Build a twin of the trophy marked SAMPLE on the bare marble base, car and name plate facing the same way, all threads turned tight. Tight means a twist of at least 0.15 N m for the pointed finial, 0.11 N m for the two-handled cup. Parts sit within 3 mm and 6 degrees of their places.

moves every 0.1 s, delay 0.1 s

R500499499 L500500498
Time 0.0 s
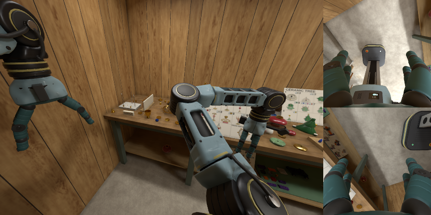C526 R594594340500600500433500426112t519434631i519566631m481566631r481434631e518539335 L432548309500600500567500574112t519566631i519434631m481434631r481566631e438524239 E452526

R500498499 L500498498
R500494499e500495500 L500495498e501496501
R500489498e500490500 L500489497e500489500
R500482498e500483500 L500483497e499482499
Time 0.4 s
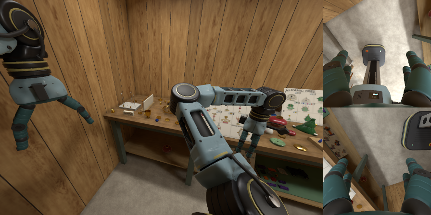C526 R594594340500600500433500426112t519434631i519566631m481566631r481434631e518539335 L432547309500600500567500574112t519566631i519434631m481434631r481566631e438525239 E452526

R500477498e500478500 L500477497e501479501
R500471499e500474500 L500471498e504478504
R500499499e500493501 L500500498e491488495
Re500509500 Le499508499
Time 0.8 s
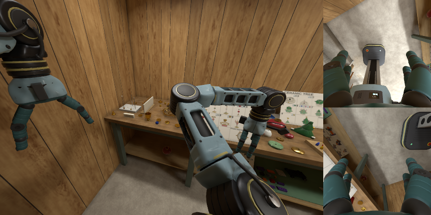C526 R594594341500600500433500426112t519434631i519566631m481566631r481434631e518540335 L432547309500600500567500574112t519566631i519434631m481434631r481566631e438525239 E452526

hold
hold
hold
hold
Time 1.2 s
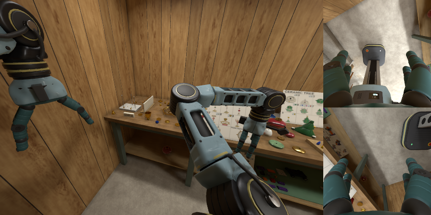C526 R594594340500600500433500426112t519434631i519566631m481566631r481434631e518539334 L432548309500600500567500574112t519566631i519434631m481434631r481566631e438524238 E452526

L501501497
L502506499499501499500
L505513500498502497500
L509523502496504495500e496514508
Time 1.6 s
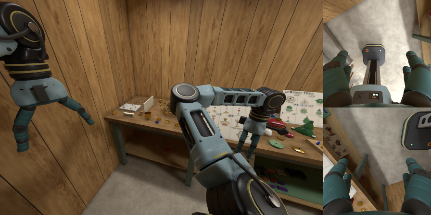C526 R594594340500600500433500426112t519434631i519566631m481566631r481434631e518539335 L432549309501600499568500574112t519566631i519434631m481434631r481566631e437524238 E452526

L514533502495506492500e491519509
L519542503494509490500e489524511
L526549502493511487500e486528511
L533554501493512484500e484533512
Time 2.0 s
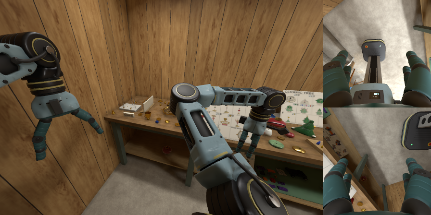C526 R594594340500600500433500426112t519434631i519566631m481566631r481434631e518539335 L437560310509599493573498568112t519566631i519434631m481434631r481566631e435528241 E452526

L541555499494514482500e482539512
L547554496496515479500e480545511
L552548494498515476500e481551508
L554541491501514474500e481557506
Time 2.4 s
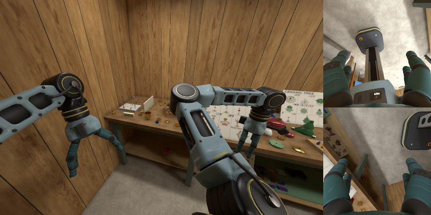C526 R594594340500600500433500426112t519434631i519566631m481566631r481434631e518539335 L451578310527595483582486556112t519566631i519434631m481434631r481566631e429540244 E452526

L553533490504512472500e483565503
Re500500500 L547527490507509471500e484570499
L537524492509504471500e488575493
L525526494511499472500e492580487
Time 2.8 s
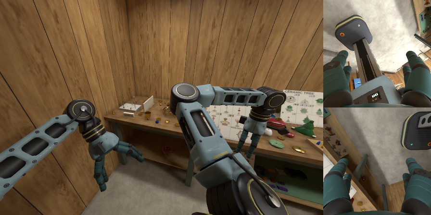C526 R594594340500600500433500426112t519434631i519566631m481566631r481434631e518539335 L469589307553583481580459543112t519566631i519434631m481434631r481566631e422560246 E452526

L514530495511494474500e497583480
L505535496511489476500e504585472
L496540496510484479500e511584465
L489545495508480482500e518581457
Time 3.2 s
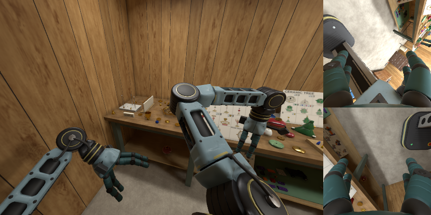C526 R594594340500600500433500426112t519434631i519566631m481566631r481434631e518539335 L475599307576565495561432541112t519566631i519434631m481434631r481566631e420588240 E452526

L482549492507476484500e525576450
L475554488504472487500e532570443
L469559482501469491500e538562438
L464565474498468494500e543553434
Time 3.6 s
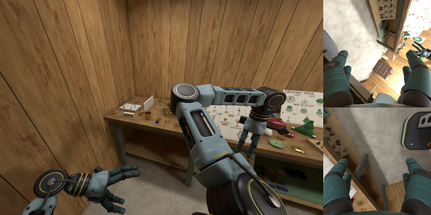C526 R594594340500600500433500426112t519434631i519566631m481566631r481434631e519539335 L468615305584550523534420549112t519566631i519434631m481434631r481566631e427614224 E452526

L462570464495467498500e546543431
L462573454491468502500e547532429
L464573444488469505500e548522429
L467572435485472508500e547512431
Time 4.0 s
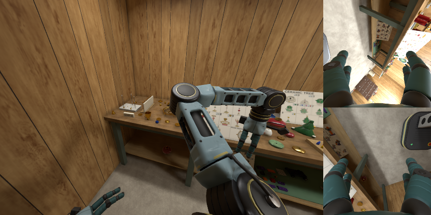C526 R594594341500600500433500426112t519434631i519566631m481566631r481434631e518539335 L455639294571550550511422562112t519566631i519434631m481434631r481566631e442630201 E452526

L471567428484475510500e546503434
L475561423482478512500e543495438
L479553421481482513500e539489442
L482545421481485513500e535484447
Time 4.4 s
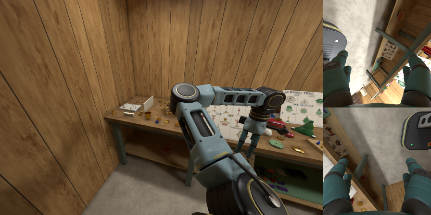C526 R594594341500600500433500426112t519434631i519566631m481566631r481434631e518539335 L444661271548567557498435576112t519566631i519434631m481434631r481566631e458633178 E452526

L485536424482488513500e531481453
L488528429483490512500e527480459
L491520436484493511500e523480465
L493514444486495509500e518481471
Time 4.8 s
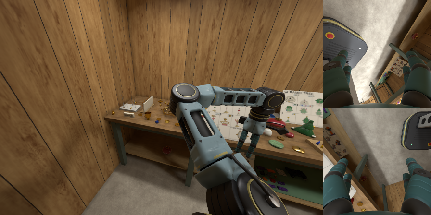C526 R594594341500600500433500426112t519434631i519566631m481566631r481434631e518539335 L438674245529583548494452587112t519566631i519434631m481434631r481566631e469627161 E452526

L494510453488496508500e514483477
L496507463491498506500e510486482
L498504474493499505500
L499502485
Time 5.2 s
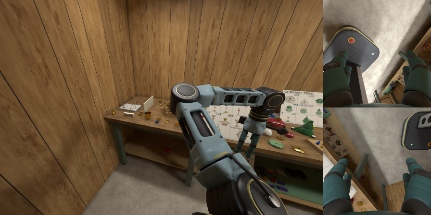C526 R594594341500600500433500426112t519434631i519566631m481566631r481434631e518539335 L436677230519591538494463593112t519566631i519434631m481434631r481566631e475621152 E452526

hold
L500500498499500500500
hold
L500500500
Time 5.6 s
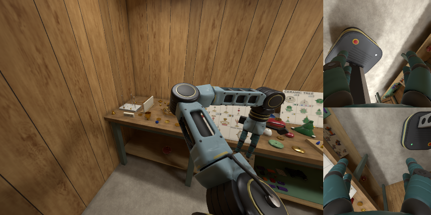C526 R594594341500600500433500426112t519434631i519566631m481566631r481434631e518539335 L436678227517592535494465594112t519566631i519434631m481434631r481566631e476619150 E452526

hold
hold
R500498499 L500498499
R500494499e500495500 L500494499e501494500
R500487498e500488500 L500488499e501488500
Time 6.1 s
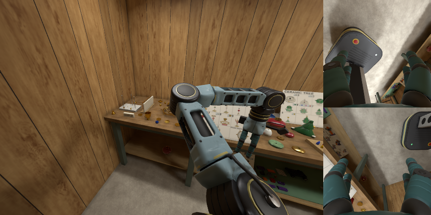C526 R594594341500600500433500426112t519434631i519566631m481566631r481434631e518539335 L436677227517592535494466594112t519566631i519434631m481434631r481566631e476619150 E452526

R500481498e500481500 L500481500e501480501
R500475498e500476500 L500475499e500475500
R500469499e500472500 L500470499e500473499
R500467499e500471499 L500468499e500472499
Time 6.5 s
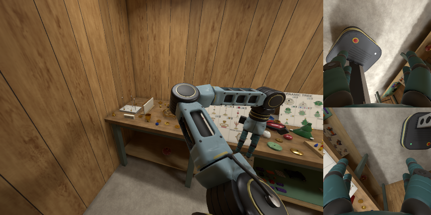C526 R594594341500600500433500426112t519434631i519566631m481566631r481434631e518540335 L436677227517592535494465594112t519566631i519434631m481434631r481566631e476620150 E452526

R500467499e500471499 L500468499e500473499
R500471499e500473500 L500472499e500473500
R500473499e500474500 L499473500e500473500
R500473499e500473500 L499474500e500473500
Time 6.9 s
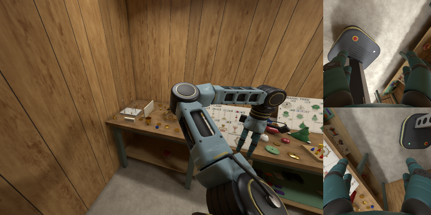C526 R594592341500600500433500426112t519434631i519566631m481566631r481434631e518539335 L436676227517592535494466594112t519566631i519434631m481434631r481566631e476620150 E452526

R500472499e500473500 L500472500e500473500
R500471499e500473500 L500472499e500473499
R500472499e500473500 L500473499e500473499
R500473498e500473500 L500473499e500473500
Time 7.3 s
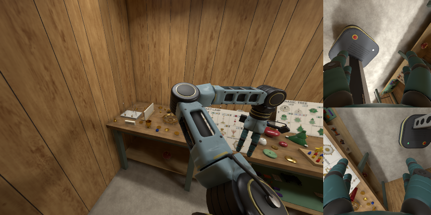C526 R594592341500600500433500426112t519434631i519566631m481566631r481434631e518540335 L436676227517592535494466594112t519566631i519434631m481434631r481566631e476620150 E452526

R499473498e500473500 L500473499e500473500
R499473499e500473500 L500473499e501473500
R500473499e500473500 L500474499e500473500
R500472499e500473500 L500473499e500473500
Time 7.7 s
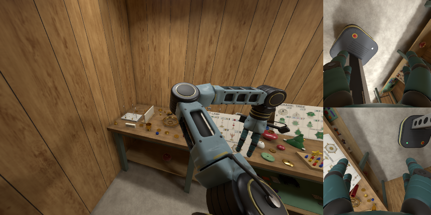C526 R594592341500600500433500426112t519434631i519566631m481566631r481434631e518540335 L436676227517592535494466594112t519566631i519434631m481434631r481566631e476620150 E452526

R500472499e500473500 L500473499e500473500
R500473499e500473500 L500474499e500473500
R500473499e500473500 L500474499e500473500
R500474498e500474500 L500475499e500473500
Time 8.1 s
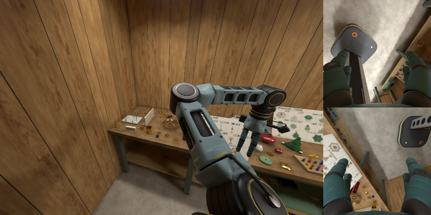C526 R594592341500600500433500426112t519434631i519566631m481566631r481434631e518539335 L436676227517592535494466594112t519566631i519434631m481434631r481566631e476620150 E452526

R500477498e500475501 L500477499e500473501
R500482498e500478501 L500482499e501477501
R500488499e500485500 L500489499e500484501
hold
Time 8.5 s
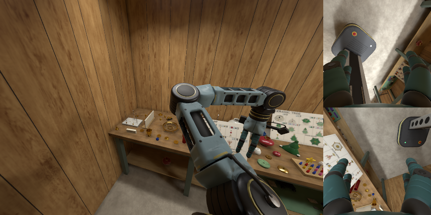C526 R594594341500600500433500426112t519434631i519566631m481566631r481434631e518540335 L436677227517592535494466594112t519566631i519434631m481434631r481566631e476620150 E452526

hold
hold
E501502
E505518
E513544
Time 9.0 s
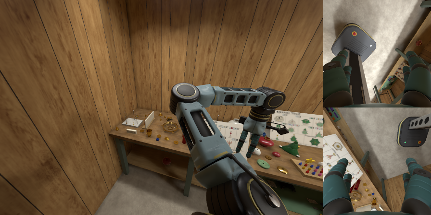C527 R595594341500600500432500426112t519434631i519566631m481566631r481434631e519539335 L436678227517592535495466594112t519566631i519434631m481434631r481566631e476619150 E453526

E520567
E522573
E517555
hold
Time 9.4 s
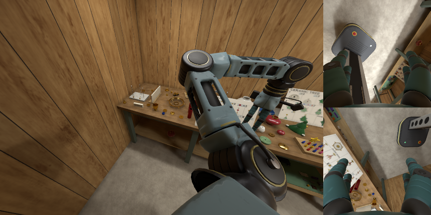C541 R603588334500600500427500431112t519434631i519566631m481566631r481434631e526533334 L436672233520592533502466594112t519566631i519434631m481434631r481566631e470614153 E457541

hold
hold
hold
hold
hold
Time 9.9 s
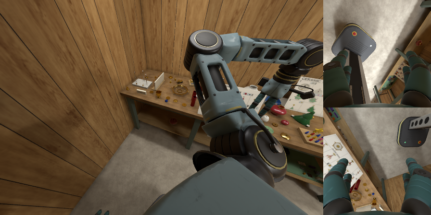C545 R605587332500600500426500433112t519434631i519566631m481566631r481434631e529532334 L436670235521592533504466594112t519566631i519434631m481434631r481566631e468612154 E458545

hold
R499501498
R496504496499502502500
R492510493497504504500
R488517489495506506500
R482524484492509508500e499504501
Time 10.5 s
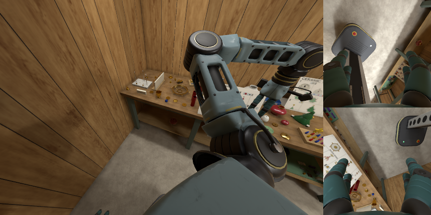C545 R604589331497600498424497435112t519434631i519566631m481566631r481434631e529532334 L436670235520592533504466594112t519566631i519434631m481434631r481566631e468612154 E458545

R476530478488512510500e498506502
R470535471483515511500e497507502
R466535461476519510500e495514504
R469528452468522505500e492524506
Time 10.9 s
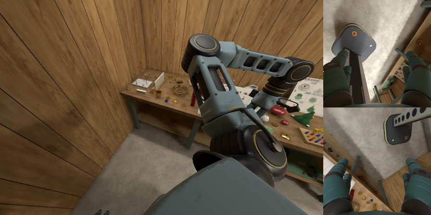C545 R595599324485598485417479448112t519434631i519566631m481566631r481434631e528534335 L436670235520592533504466594112t519566631i519434631m481434631r481566631e468612154 E458545

R480512448462524497500
R496493451459522487500
R509475459459520478500
R518461467459517470500
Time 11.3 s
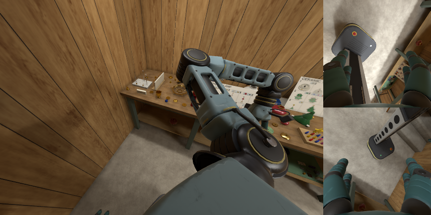C545 R589603307481585451406470484112t519434631i519566631m481566631r481434631e525544337 L436670235520592533504466594112t519566631i519434631m481434631r481566631e468612154 E458545

R520449476458516463500
R518440484457515457500
R513433493457514451500
R504429503456512445500
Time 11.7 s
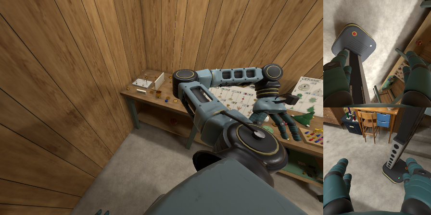C545 R596585298499557418401510508112t519434631i519566631m481566631r481434631e521561338 L436670235520592533504466594112t519566631i519434631m481434631r481566631e468612154 E458545

R494428513455510439500
R482432525454507433500
R469439536453503428500
R456452547452498423500e520573460
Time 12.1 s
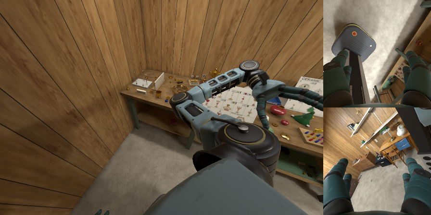C545 R594561303511505401433574496112t519434631i519566631m481566631r481434631e522584332 L436670235521592533504466594112t519566631i519434631m481434631r481566631e469612154 E458545

R445469555451492420500e525568454
R436490561449485418500e531563447
R428513561447480417500e538557440
R419536559443478416500e546549436
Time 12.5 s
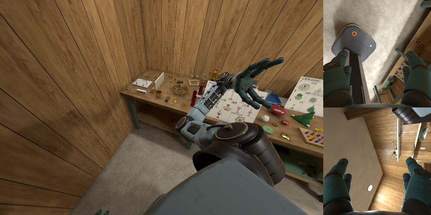C545 R576549322496446416517583446112t519434631i519566631m481566631r481434631e529607318 L436670235521592533504466594112t519566631i519434631m481434631r481566631e469612154 E458545

R407554555443487416500
R400563549457506420500e558520456
R399564543483525427500e557504478
R405562541515536434500e553492496
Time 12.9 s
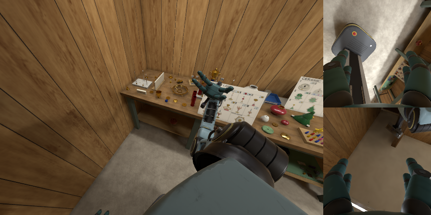C545 R543565341442433453565498424112t519434631i519566631m481566631r481434631e545620300 L436670235521592533504465594112t519566631i519434631m481434631r481566631e468612154 E458545

R414561540543537442500e547484508
R423560540563529449500e542480515 L499500500
R426556538576516457500e536476521
R424548531578501466500e530471528
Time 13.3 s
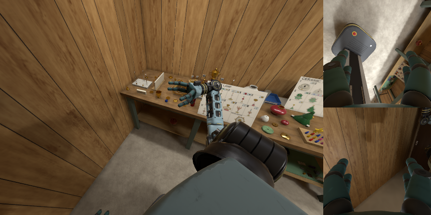C545 R513587355405502470530509405112t519434631i519566631m481566631r481434631e560616301 L436670235520592533504466594112t519566631i519434631m481434631r481566631e468612154 E458545

R423537521568488474500e523465535
R429529511550481480500e517460539
R443526505533481483500e513457539
R460527504522485484500e512454536
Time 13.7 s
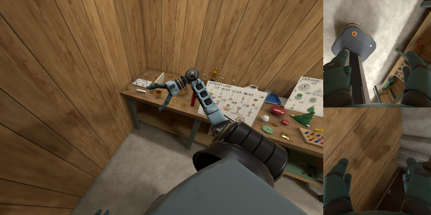C545 R489600363416549477551559437112t519434631i519566631m481566631r481434631e568606312 L436670235520592533504466594112t519566631i519434631m481434631r481566631e468612154 E458545

R478531508517490484500e513453530
R496536513514493483500e514453524
R511539517514495482500e514455518
R523540517514495481500e513458514
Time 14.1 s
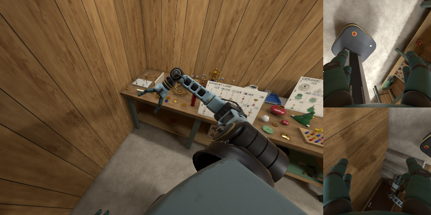C545 R481611366430568478570557457112t519434631i519566631m481566631r481434631e571590323 L436670235520592533504466594112t519566631i519434631m481434631r481566631e468612154 E458545

R530539515515493480500e512464509
R534537510515490479500e509469507
R535533505515487478500e505475506
R534528501515484478500e503479505
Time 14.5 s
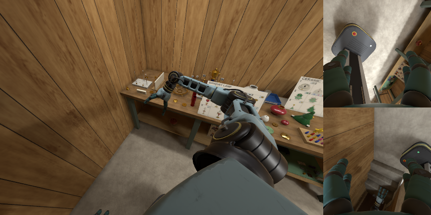C545 R491625371449585485585546473112t519434631i519566631m481566631r481434631e575578327 L436670235521592533504466594112t519566631i519434631m481434631r481566631e468612154 E458545

R532524498514482478500e501484504
R529520497512482479500e499488504
R527516497510482480500e499490503
R525512498509484482500e500492502
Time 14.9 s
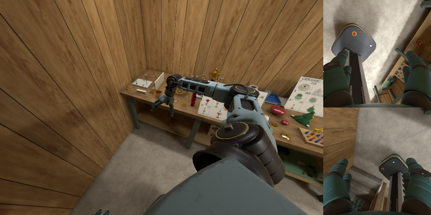C545 R502634371474596491597526497112t519434631i519566631m481566631r481434631e576572328 L436670235521592533504466594112t519566631i519434631m481434631r481566631e468612154 E458545

R523509498508486484500e501493501
R520507499506488487500e499494502
R516505499505490489500e500495501
R513503500504493492500e500495501
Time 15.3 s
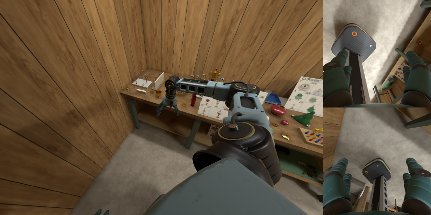C545 R510637371493600497599508515112t519434631i519566631m481566631r481434631e576569329 L436670235521592533504466594112t519566631i519434631m481434631r481566631e468612154 E458545

R509502500503495494500
R506500499502497496500
hold
hold
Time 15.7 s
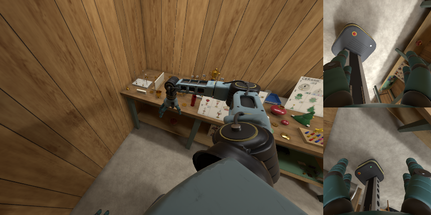C545 R514638371500600500598500521112t519434631i519566631m481566631r481434631e576568329 L436670235521592533504466594112t519566631i519434631m481434631r481566631e468612154 E458545

R500499499
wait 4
R500499498
R500498497
hold
hold
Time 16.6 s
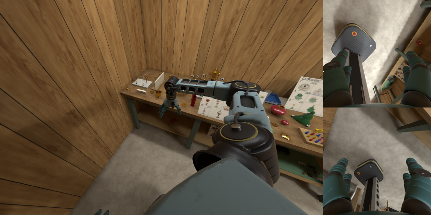C545 R514638371500600500598500521112t519434631i519566631m481566631r481434631e576568329 L436670235521592533504466594112t519566631i519434631m481434631r481566631e468612154 E458545

hold
R500505499t500502500i500498500m500498500r500502500
R500513499t500512500i500488500m500488500r500512500
R500529498t500512500i500488500m500488500
R500542498t500511500i500489500m500489500r500511500
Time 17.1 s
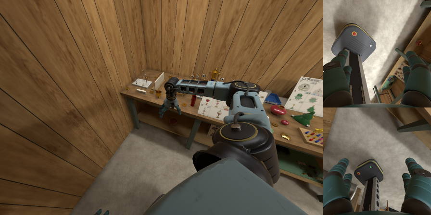C545 R514639371500600500598500521108t519438631i519563631m481563631r481438631e576568329 L436670235521592533504466594112t519566631i519434631m481434631r481566631e468612154 E458545

R500551498500500500500t500511500i500489500m500489500r500511500
R500552498t500511500i500489500m500489500r500511500
R500542499t500511500i500489500m500489500r500511500
R500530499t500511500i500489500m500489500r500511500
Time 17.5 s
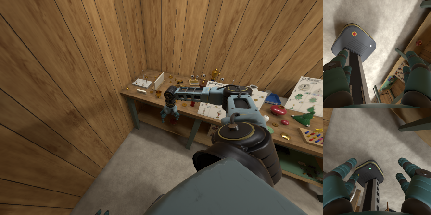C545 R514655371500600499598500521078t519454631i519548632m481548632r481452632e572574330 L436670235520592533504466594112t519566631i519434631m481434631r481566631e468612154 E458545

R500516499t500511500i500489500m500489500r500511500
Rt500511500i500489500m500489500r500511500
Rt500511500i500489500m500489500r500511500
Rt500505500i500489500m500489500r500511500
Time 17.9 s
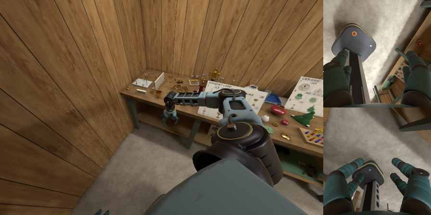C545 R514663371500600500598500521052t519467632i519536632m481536632r481464632e570577330 L436670235521592533504466594112t519566631i519434631m481434631r481566631e468612154 E458545

Rt500504499i500494499m500494499r500506499
Rt500503499
Rt500501499i500498499m500498499r500502499 B501500499
Rt500504500i500493499m500493499r500507499 B506500496
